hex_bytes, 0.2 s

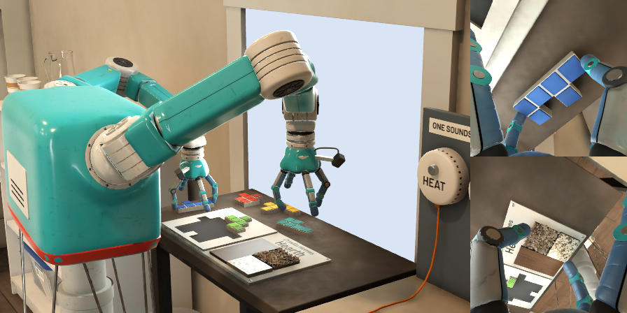R 127 536 1574, 0 100 0, -98 0 -22, 61, tips 0 -37 123, 96 0 108, 0 37 123, -96 0 108. L -125 677 2014, 0 100 0, -91 0 -41, 96, tips 0 56 123, 94 0 111, 0 -54 123, -97 0 107. Base. Camera 699, -1 26 96, 100 2 0

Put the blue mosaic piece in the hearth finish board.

80080080080080080084180080080080080080080080080080080080085F7F972A8067E46E35B0800800800800800800800800800800800800800800800
